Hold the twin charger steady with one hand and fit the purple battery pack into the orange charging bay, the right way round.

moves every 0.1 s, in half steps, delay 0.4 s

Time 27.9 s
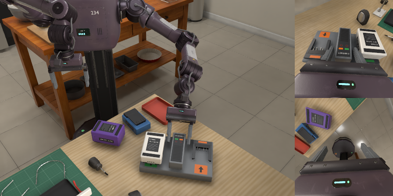C538 R427653470500600500400500491110e368573516 L529689426486560422402500518056e548651556

L491496508500490500490
L484494510498482499500
L478494510498472499500
L474494511500464500500
L472494508500460500500
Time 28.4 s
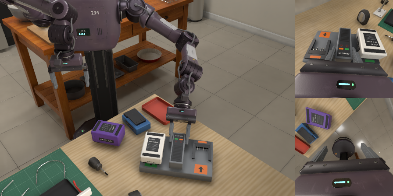C538 R427653470500600500400500491110e368573516 L529689427487560421401500517048e548651556

L474494509498462499500
L476494509498462499500
L478494510498462499500e473518471
L478494510498462499500e470516468
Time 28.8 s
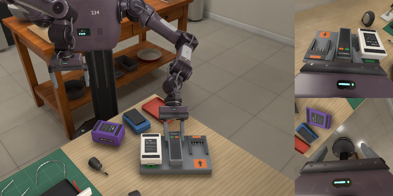C538 R427653470500600500400500491110e367573516 L525689429503561421400500496048e547653558

L478494510498460499500e465520464
L478494510500460500500e460520461
L479496508500462500500e460516461
L483496507498466499500
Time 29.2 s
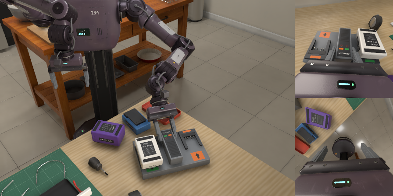C538 R427653470500600500400500491110e368573516 L519689431524560424405500470048e543657554

L487498509500474500500
L492498506500484500500
hold
hold
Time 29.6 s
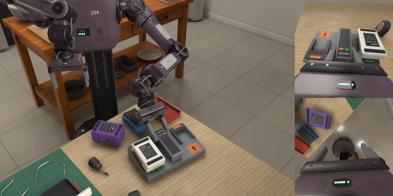C538 R427653470500600500400500491110e368573516 L514689433543560433416500446048e536661548

hold
L501498502499496498515
hold
L501498502500496500500
hold
